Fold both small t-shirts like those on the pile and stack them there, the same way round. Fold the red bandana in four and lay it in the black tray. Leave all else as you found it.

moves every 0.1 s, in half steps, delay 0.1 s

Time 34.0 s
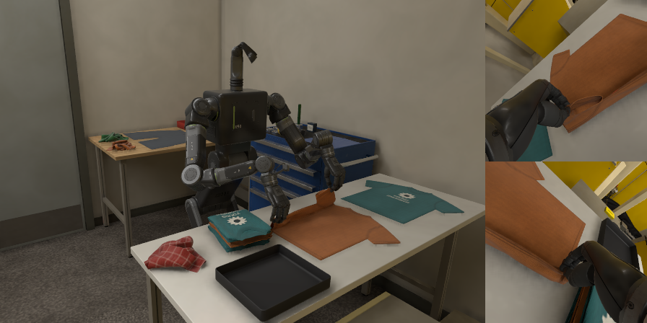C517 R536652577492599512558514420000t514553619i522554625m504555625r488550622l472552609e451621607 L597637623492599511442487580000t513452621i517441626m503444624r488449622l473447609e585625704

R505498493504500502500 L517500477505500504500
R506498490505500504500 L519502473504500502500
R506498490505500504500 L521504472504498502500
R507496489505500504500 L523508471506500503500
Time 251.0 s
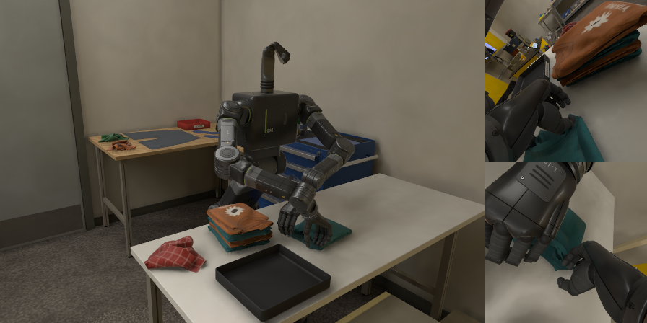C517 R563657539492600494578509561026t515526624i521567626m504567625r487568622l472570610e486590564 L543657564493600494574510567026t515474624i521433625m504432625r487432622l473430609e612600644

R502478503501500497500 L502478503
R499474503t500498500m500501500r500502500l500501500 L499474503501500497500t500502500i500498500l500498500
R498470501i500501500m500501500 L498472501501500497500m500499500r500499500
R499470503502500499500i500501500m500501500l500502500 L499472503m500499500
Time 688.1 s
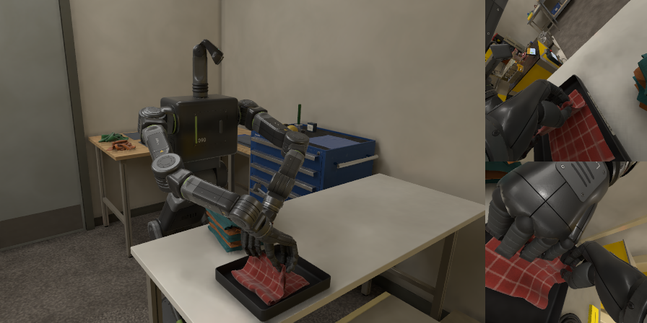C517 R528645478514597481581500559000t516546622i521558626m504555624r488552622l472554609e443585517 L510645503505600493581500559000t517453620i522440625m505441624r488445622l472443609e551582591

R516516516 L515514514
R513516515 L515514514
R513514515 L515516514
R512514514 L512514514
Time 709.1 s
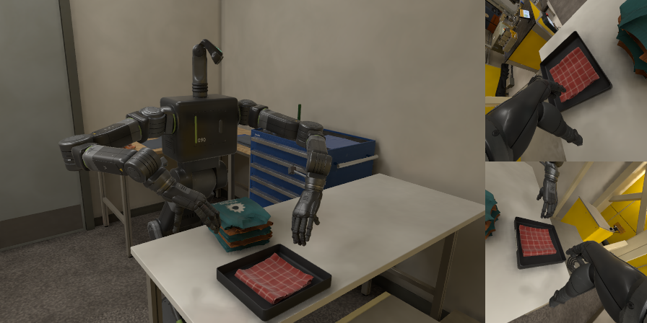C517 R468609473514599499599486493096t515489623i521602625m504604626r487605622l472602604e374569517 L553632516523597508567478571096t515510624i521396624m504396625r487395622l472397603e568572605

L532468532497486515500
L533470534500486516500
L532470535500486516500e525490539
L532472535499486514500
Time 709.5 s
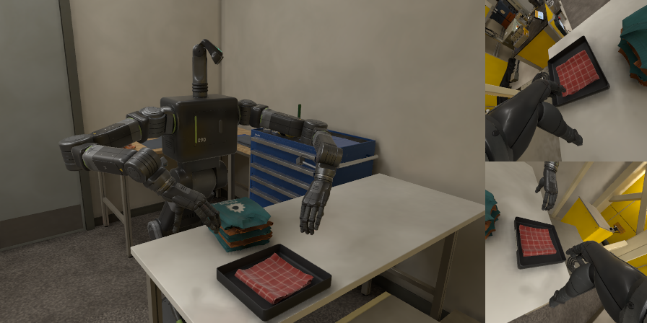C517 R468609473514599499599486493096t515489623i521602625m504604626r487605622l472602604e374569517 L559626522512599509562486577096t515510624i521396624m504396625r487395622l472397603e574571613

L530474536494486510500
L530476536492486507500
L529476539493486504500
L530476540493486504500
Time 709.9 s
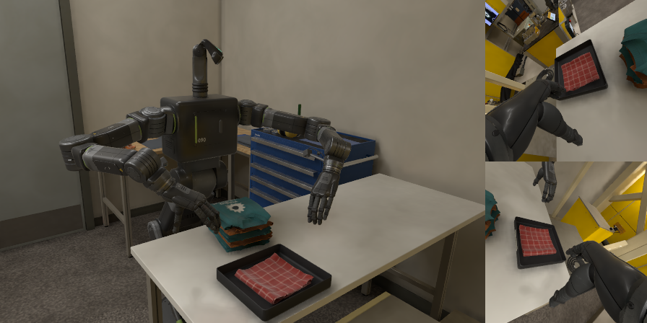C517 R468609473514599499599486493096t515489623i521602625m504604626r487605622l472602604e374569517 L565621529505600506555493584096t515510624i521396624m504396625r487395622l472397603e579570624

L531478542493488504500
L532480544491488505500
L533480546491486505500
L534478547492486502500
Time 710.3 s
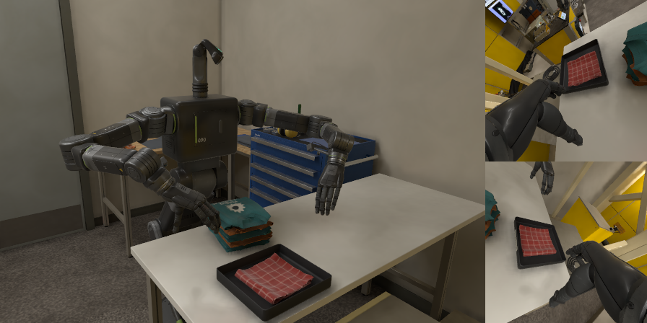C517 R468609473514599499599486493096t515489623i521602625m504604626r487605622l472602604e374569517 L571617537501600501547499588096t515510624i521396624m504396625r487395622l472397603e583570636

L533478550492486502500e514488564
L533480550493486504500
L534482552491486505500
L534484552491486505500
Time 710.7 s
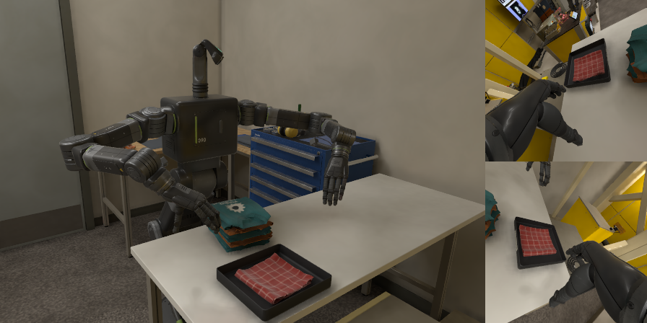C517 R468609473514599499599486493096t515489623i521602625m504604626r487605622l472602604e375570517 L578613546499600495538505592096t515510624i521396624m504396625r487395622l472397603e585568649

L536486555493486504500
L535486556493486504500
L536486558493486504500
L535486556492488502500
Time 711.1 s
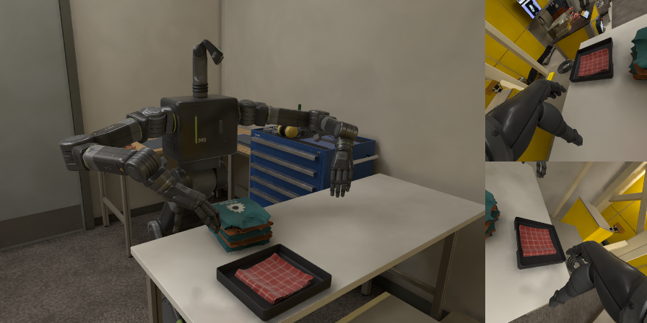C517 R468609473514599499599486493096t515489623i521602625m504604626r487605622l472602604e375570517 L584611555498600490530510595096t515510624i521396624m504396625r487395622l472397603e585568659

L524492537495492503500
L509496516
hold
hold
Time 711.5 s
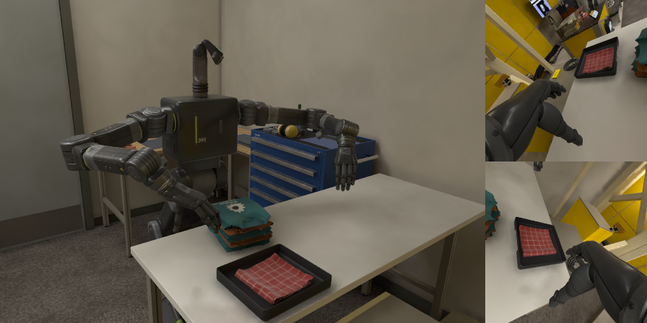C517 R468609473514599499599486493096t515489623i521602625m504604626r487605622l472602604e375570517 L589609562496599486524514596096t515510624i521396624m504396625r487396622l472397603e584567667

hold
hold
hold
hold
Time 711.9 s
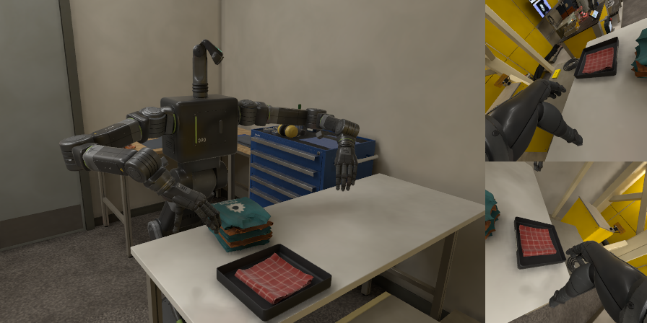C517 R468609473514599499599486493096t515489623i521602625m504604626r487605622l472602604e375570517 L589609562496599487524514596096t515510624i521396624m504396625r487396622l472397603e584567667

hold
hold
hold
hold
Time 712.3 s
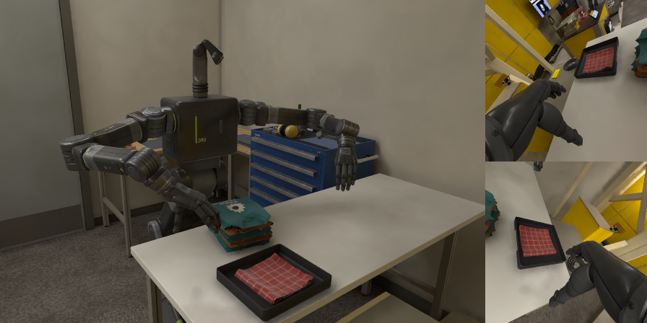C517 R468609473514599499599486493096t515489623i521602625m504604626r487605622l472602604e375570517 L589609562496599487524514596096t515510624i521396624m504396625r487396622l472397603e584567667

hold
hold
hold
hold
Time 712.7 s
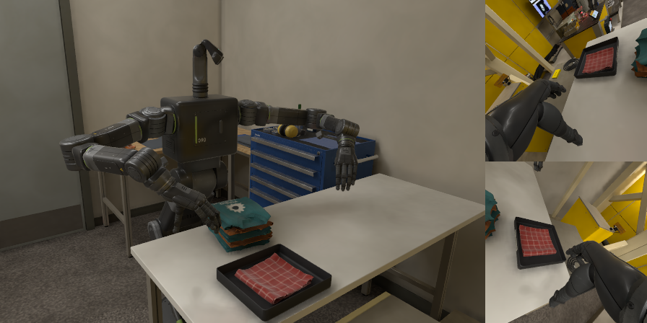C517 R468609473514599499599486493096t515489623i521602625m504604626r487605622l472602604e375570517 L589609562496599487524514596096t515510624i521396624m504396625r487396622l472397603e584567667

done
